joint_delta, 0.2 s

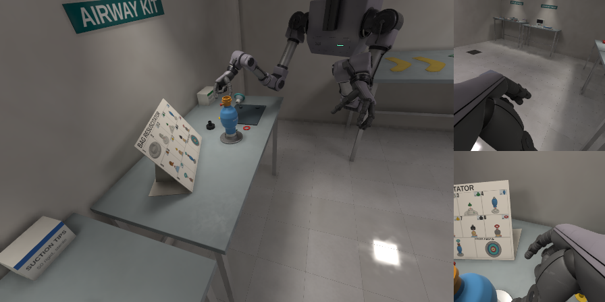R joints 24 5 110 0 -88 65, 606 -286 204, 42 48 -77, 64 -76 -13, 41, tips 15 8 125, 24 84 126, 5 44 74, -11 40 66, -27 37 59. L joints 15 0 127 -25 -93 76, 518 341 243, 64 -19 -74, -28 -96 0, 96, tips 15 12 123, 26 -105 124, 5 -106 125, -16 -106 122, -40 -102 103. Torso joints 399. Base. Camera 1248 622 654, -45 -66 -60, -77 63 -12

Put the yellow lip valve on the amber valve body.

R438521506453532587501t500500500i500500500m500500500r500501500l500500500 L500499500499501500500
